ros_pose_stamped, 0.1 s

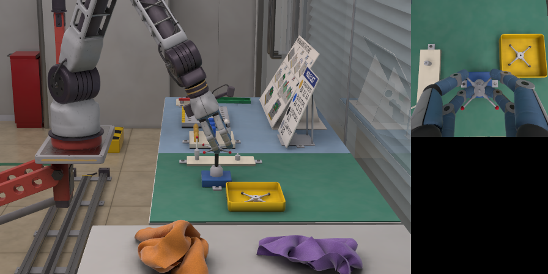R 733 -370 991, 41 0 -91, 1 -100 1, 37, tips 19 -27 146, 18 27 147, -18 16 148, -18 -17 148. Camera 639 -2116 1534, 3 96 -29, 100 -3 1
pose: {position: {x: 0.7329, y: -0.3697, z: 0.9912}, orientation: {x: 0.978, y: 0.007, z: 0.209, w: 0.002}}
gripper: {position: 0.0374}
thumb: {thumb_x: 0.0187, thumb_y: -0.0267, thumb_z: 0.1464}
index: {index_x: 0.0184, index_y: 0.0267, index_z: 0.1466}
middle: {middle_x: -0.0184, middle_y: 0.0163, middle_z: 0.1479}
ring: {ring_x: -0.0184, ring_y: -0.0170, ring_z: 0.1482}

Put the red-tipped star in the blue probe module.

pose: {position: {x: 0.7328, y: -0.3697, z: 0.9912}, orientation: {x: 0.978, y: 0.007, z: 0.209, w: 0.002}}
thumb: {thumb_x: 0.0187, thumb_y: -0.0270, thumb_z: 0.1464}
index: {index_x: 0.0184, index_y: 0.0270, index_z: 0.1466}
middle: {middle_x: -0.0184, middle_y: 0.0143, middle_z: 0.1479}
ring: {ring_x: -0.0184, ring_y: -0.0150, ring_z: 0.1483}
